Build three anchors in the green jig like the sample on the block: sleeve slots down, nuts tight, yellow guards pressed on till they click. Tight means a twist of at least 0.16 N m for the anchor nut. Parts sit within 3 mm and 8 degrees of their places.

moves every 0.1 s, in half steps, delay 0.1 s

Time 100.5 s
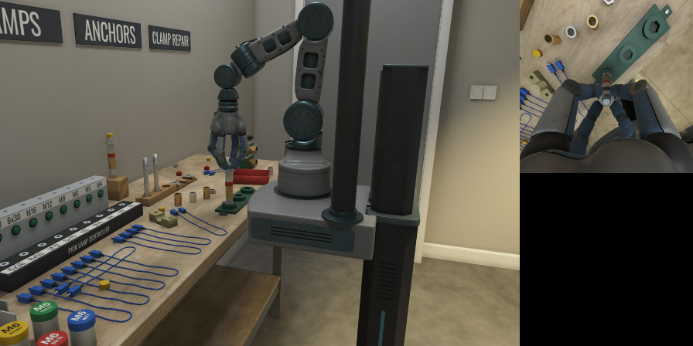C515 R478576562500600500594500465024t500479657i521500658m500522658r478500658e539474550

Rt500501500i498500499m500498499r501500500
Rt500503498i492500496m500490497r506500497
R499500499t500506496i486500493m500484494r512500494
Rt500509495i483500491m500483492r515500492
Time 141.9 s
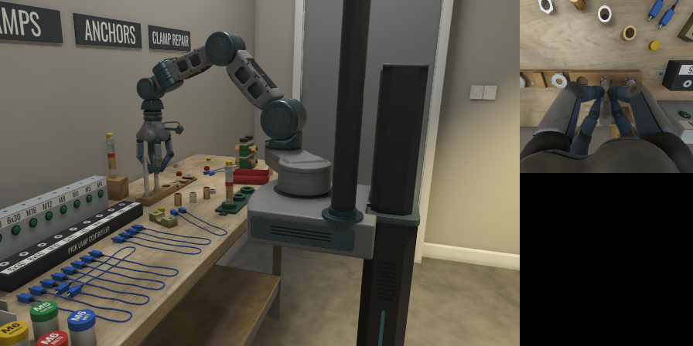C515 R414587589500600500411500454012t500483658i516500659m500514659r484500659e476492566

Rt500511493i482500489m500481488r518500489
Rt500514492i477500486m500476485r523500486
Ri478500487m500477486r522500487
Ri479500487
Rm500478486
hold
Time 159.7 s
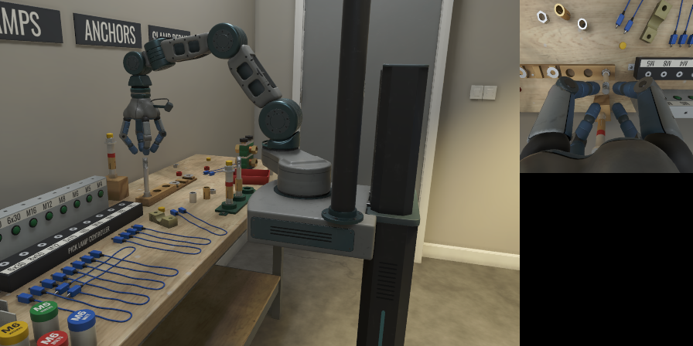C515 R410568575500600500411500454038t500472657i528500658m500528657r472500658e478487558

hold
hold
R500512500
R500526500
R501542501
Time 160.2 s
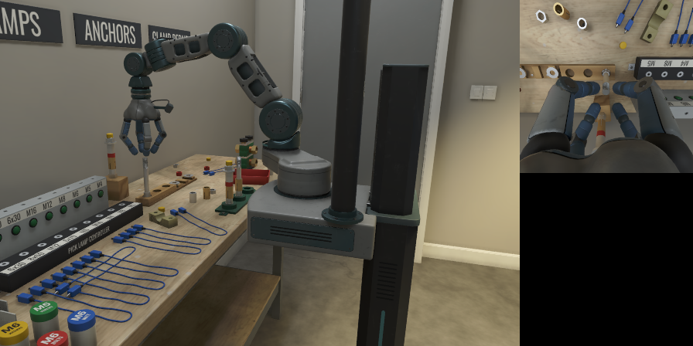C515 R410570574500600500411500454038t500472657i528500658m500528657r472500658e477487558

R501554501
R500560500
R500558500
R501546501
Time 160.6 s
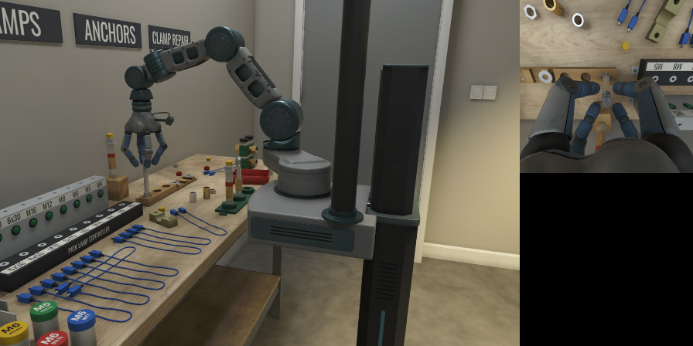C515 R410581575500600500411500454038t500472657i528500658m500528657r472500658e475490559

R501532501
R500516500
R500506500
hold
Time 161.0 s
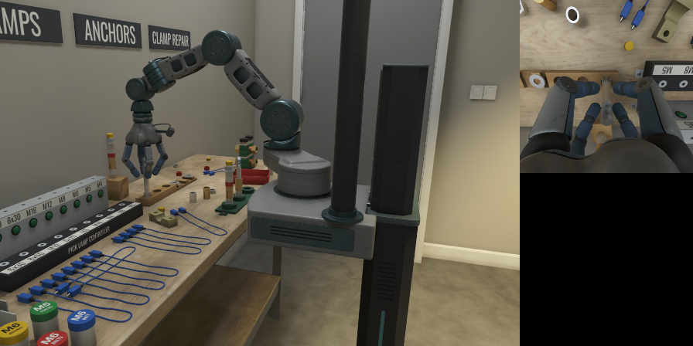C515 R410587575500600500411500454038t500472657i528500658m500528657r472500658e473491560

Rt500504500i495500500m500495500r506500500
hold
Rt500505500i495500500m500495500
Rt500505500i495500500m500495500r506500500
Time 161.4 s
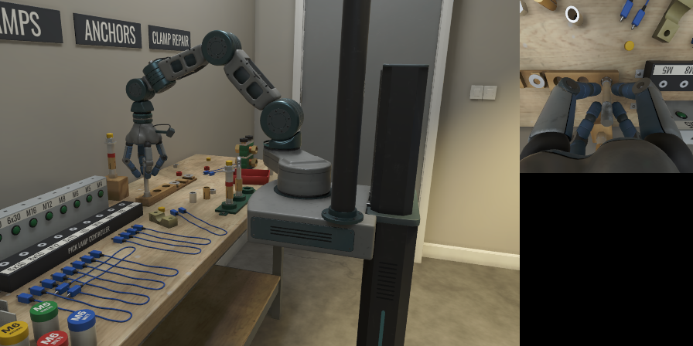C515 R410587575500600500411500454029t500476657i524500658m500524657r477500658e474491560

Rt500505500i495500500m500495500r506500500
Rt500505500i495500500m500495500r506500500
Rt500505500i495500500m500495500r506500500
Rt500505500i495500500m500495500r506500500
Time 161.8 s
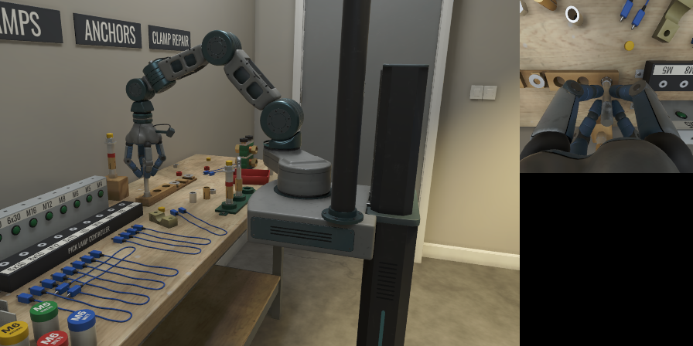C515 R410587575500600500411500454018t500482657i518500658m500519658r483500658e474491560

Rt500505500i495500500m500495500r506500500
Rt500505500i499500500m500495500r501500499
Rt500503498i494500497m500495497r507500496
Rt500508495i485500492m500486492r515500491
Rt500513492i478500487m500479487r523500487
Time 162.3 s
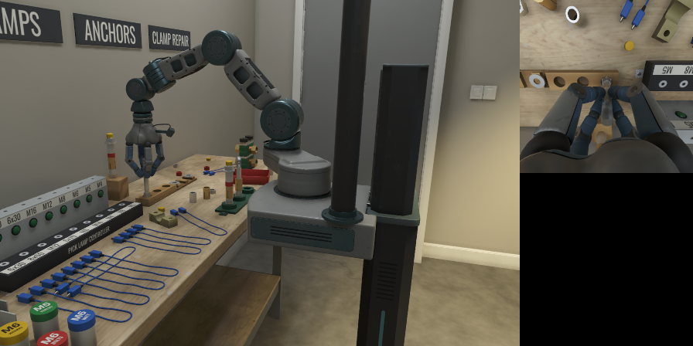C515 R410587575500600500411500454011t500485657i516500658m500516658r486500658e474491560

Rt500514492i477500486m500478487r524500486
hold
Rt500513493r522500487
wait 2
R500482500e507502501
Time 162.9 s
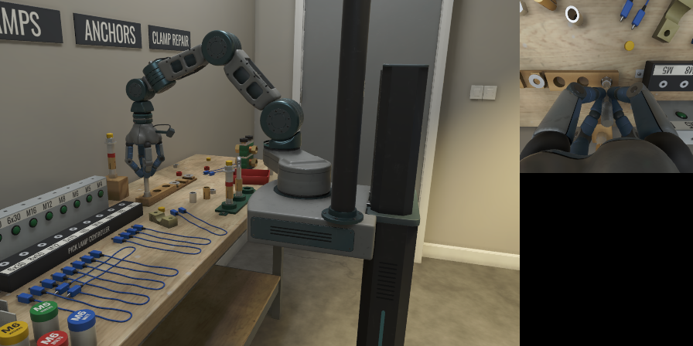C515 R410587575500600500411500454010t500486657i515500657m500515657r486500657e473491560

R500462500
R509434503
R520416508
R546424516
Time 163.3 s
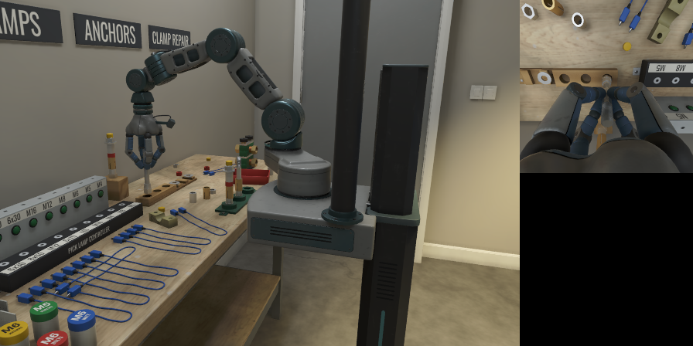C515 R412575575500600500411500454010t500486657i515500657m500515657r486500657e479488559

R571448527
R593476533
R603496537
R606508537
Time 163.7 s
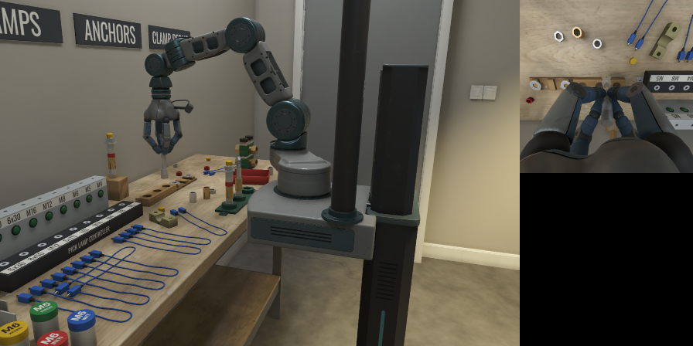C515 R429569582500600500411500454010t500486657i515500657m500515657r486500657e495481560

R606510537
R607508538
R607508538
R607508538
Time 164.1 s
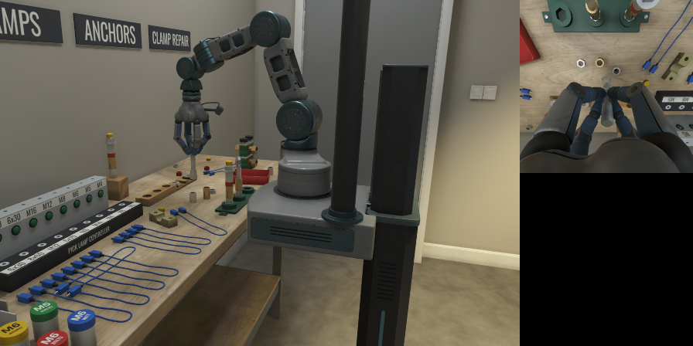C515 R452572589499600500411499454010t500486657i515500657m500515657r486500657e512478561

R606510537
R606510537
R607508538
R603508537
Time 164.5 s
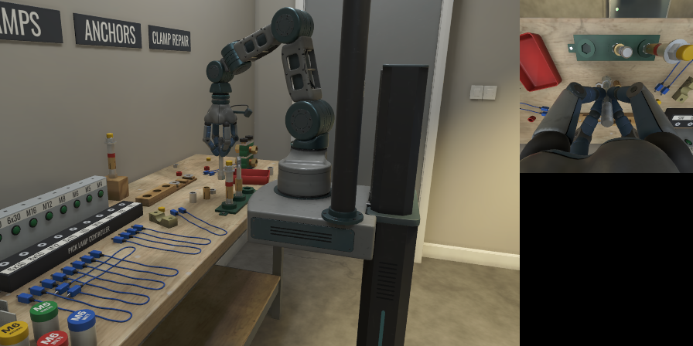C515 R474574597499600500411499454010t500486657i515500657m500515657r486500657e527476559

R594508535
R571512527
R547518517
R521518507e509504508
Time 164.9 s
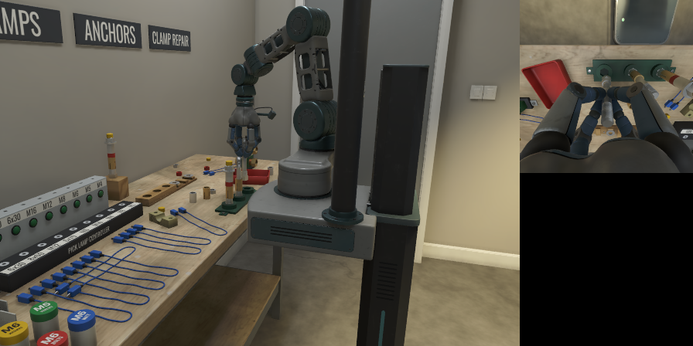C515 R490577602500600500411499454010t500486657i515500657m500515657r486500657e535475559

R506514503
hold
R499502499
R499500499
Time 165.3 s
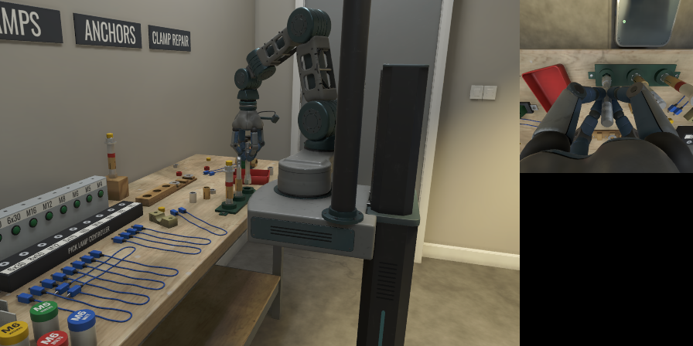C515 R491579602500600500411500454010t500486657i515500657m500515657r486500657e535476560

hold
hold
R500506500
R500516500
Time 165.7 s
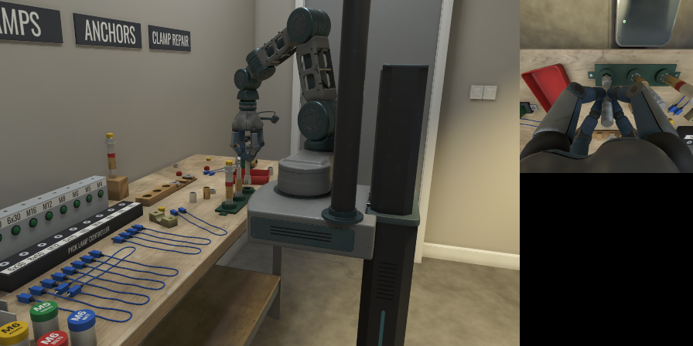C515 R491580602500600500411500454010t500486657i515500657m500515657r486500657e535476560

R500520500
R497518500
R499514499
R500514500
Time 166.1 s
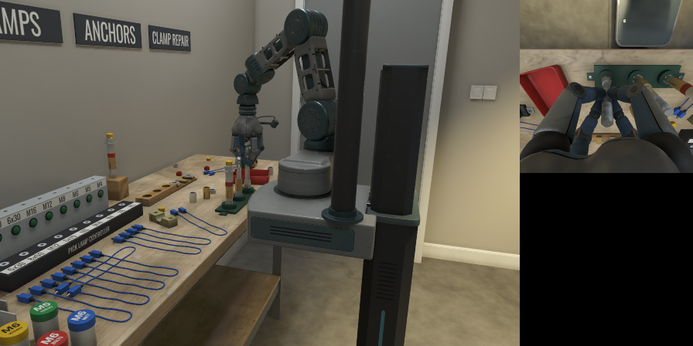C515 R491584602500600500411500454010t500486657i515500657m500515657r486500657e533476562

R500516500
R500518500
R500510500
Rt500512493m500478486
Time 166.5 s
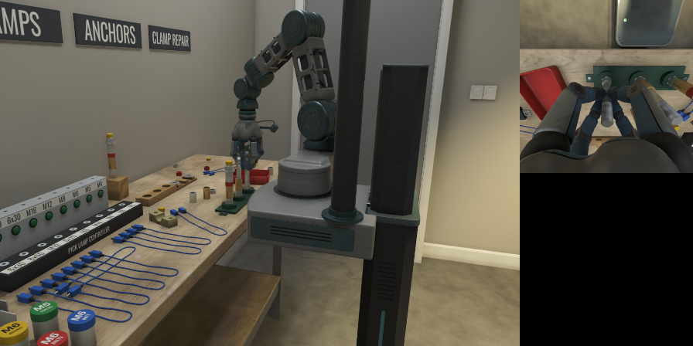C515 R491587602500600500411500454010t500486657i515500657m500515657r486500657e531477563

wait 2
R500500500t500509495i483500490m500483490r517500491
Rt500503498i494500497m500494497r506500497
Rt500499500i501500500m500501500r499500500
Rt500497500i503500500m500503500r497500500
Rt500495500i505500500m500505500r495500500
Rt500485500i514500499m500514499r484500499
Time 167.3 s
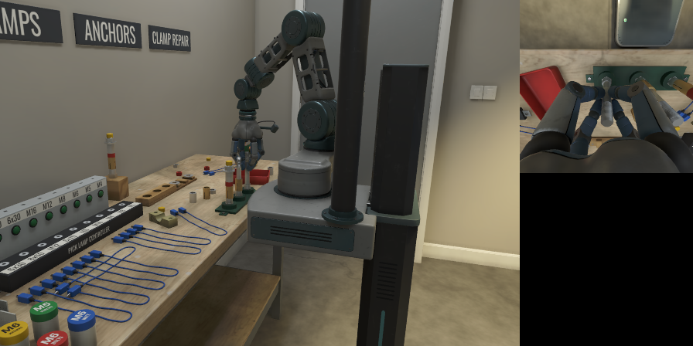C515 R491587602500600500411500454016t500482657i518500657m500518657r483500658e531477563

Rt500488501i512500500m500512500r486500500
Rr490500500
Ri503500500r497500500
hold
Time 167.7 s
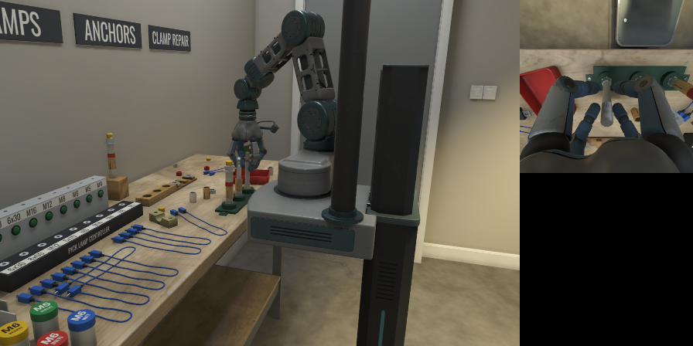C515 R491587602500600500411500454040t500471657i530500657m500530657r471500657e531477563

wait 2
R500486500
R500468500
R500444500
R499426499500502500500
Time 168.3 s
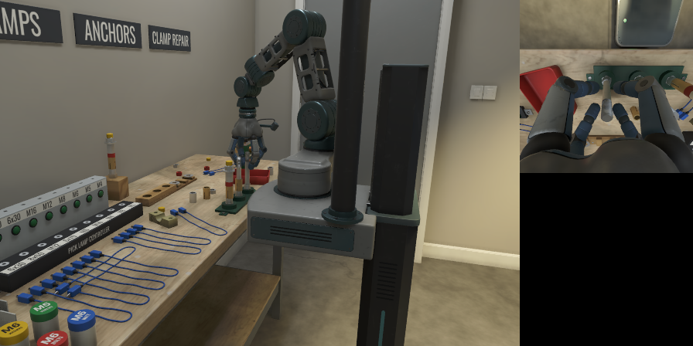C515 R491583602500600500411500454040t500471657i530500657m500530657r471500657e534476560

R494414497500506500500
R487414493500508500500
R476436491499508499500
R464466485499510499500
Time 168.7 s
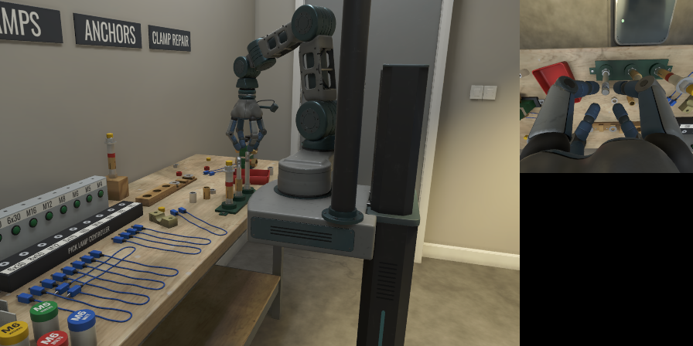C515 R489566602499600500409500458040t500471657i530500657m500530657r471500657e538474555

R447502480499512499500
R437530473500514500500
R431554473500516500500
R433568472500516500500
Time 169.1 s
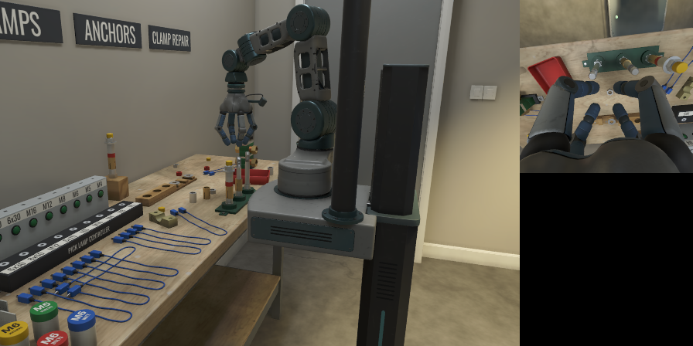C515 R478568597500600500406500466040t500471657i530500657m500530657r471500657e529475558

R437574473500516500500
R439576475501518501500e434520523
R440576476501518501500
R446572476500516503500
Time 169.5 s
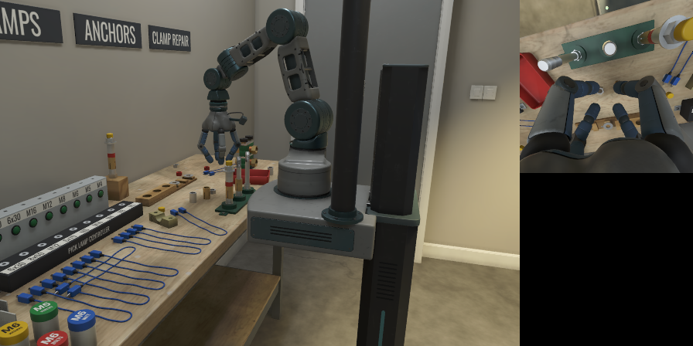C515 R464583592501600500402501479040t500471657i530500657m500530657r471500657e514479563

R459560483499512501500
R476546491
R490530496501502501500
R497518497501502501500
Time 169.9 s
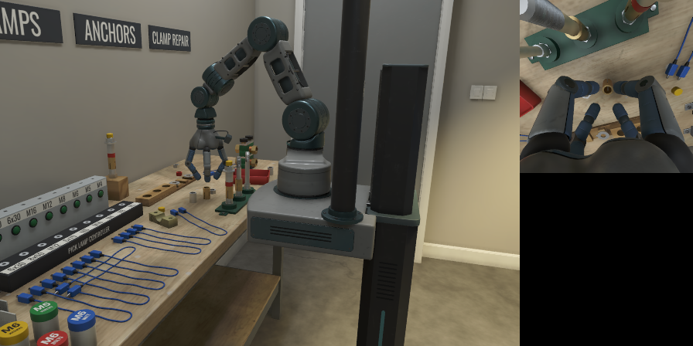C515 R457595589501600500401501486040t500471657i530500657m500530657r471500657e505482565

R499508499
R500504500
hold
hold
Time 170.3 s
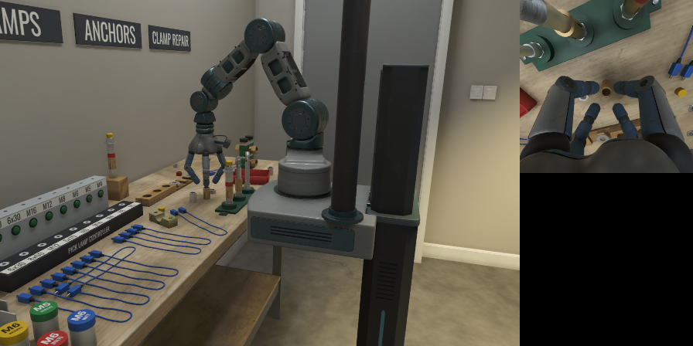C515 R457597589500600500401500487040t500471657i530500657m500530657r471500657e504483566

hold
R500516500
R500532500
R500540500
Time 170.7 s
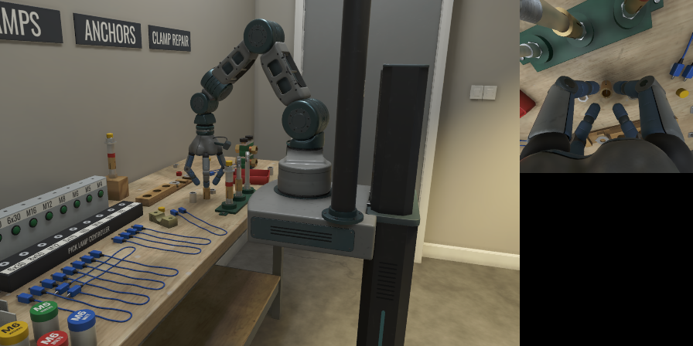C515 R457600589500600500401500487040t500471657i530500657m500530657r471500657e502484567

R501536501
R501522501
R500508500
hold
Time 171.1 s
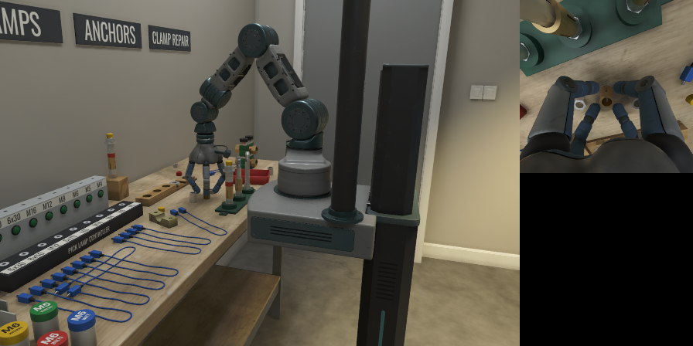C515 R457605589500600500401500487040t500471657i530500657m500530657r471500657e499486568

R500500500t500505500i496500500m500496500r505500500
hold
Rt500505500i496500500m500496500
Rt500505500i496500500m500496500r505500500
Rt500505500i496500500m500496500r505500500
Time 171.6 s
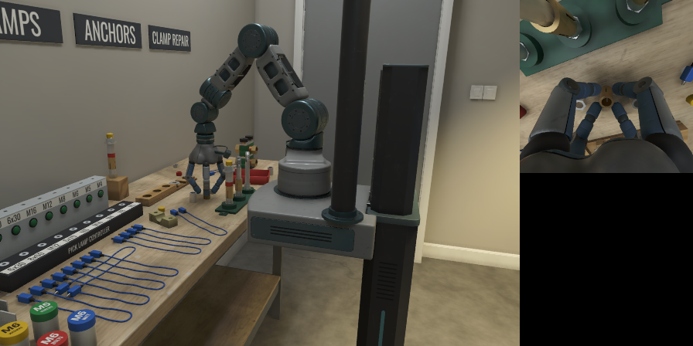C515 R457605589500600500401500487031t500476658i526500657m500526657r475500657e499486568

Rt500505500i496500500m500496500r505500500
Rt500505500i496500500m500496500r505500500
Rt500505500i496500500m500496500r505500500
Rt500501500i496500500m500496500r505500500
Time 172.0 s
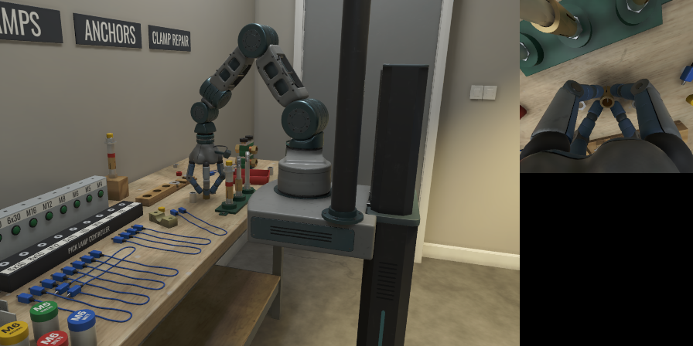C515 R457605589500600500401500487021t500481658i521500657m500522657r481500658e499486568

Rt500502499i498500499m500498499r502500499
Rt500505497i494500497m500493497r506500496
Rt500508496i490500495m500489495r511500494
Rt500509496i488500494m500488494r512500494
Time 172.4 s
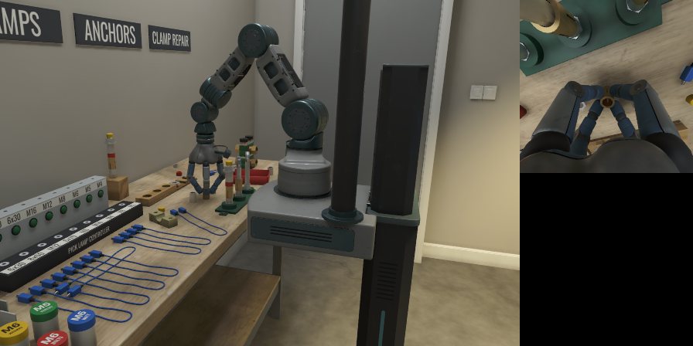C515 R457605589500600500401500487019t500482657i520500657m500521658r482500657e499486568

Rm500488494
hold
hold
R500486500
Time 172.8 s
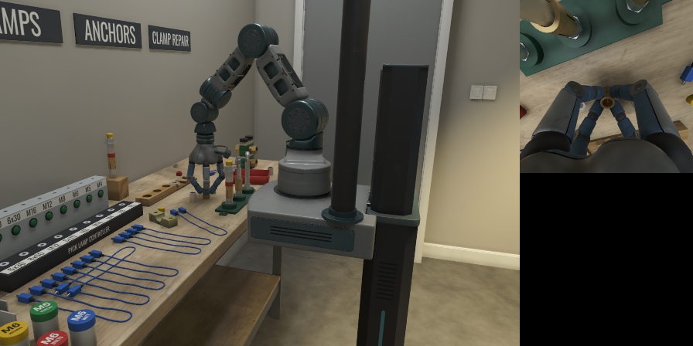C515 R457605589500600500401500487018t500483657i520500657m500520657r482500657e499486568

R503468500
R511444505
R523428511
R540420516
